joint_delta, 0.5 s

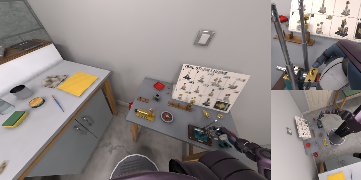R joints -41 28 58 90 97 -62 -18, 216 -484 76, 34 54 -77, 86 -52 2, 18, tips 12 18 105, 13 59 105, 6 37 54, -8 34 49, -18 33 45. Torso joints 693. Base. Camera 126 -17 652, 66 -11 -75, -17 -99 0

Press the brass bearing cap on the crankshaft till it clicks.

R500501501500501499500507t501496500i500505500m500500504r500500503l500500502 B500500500
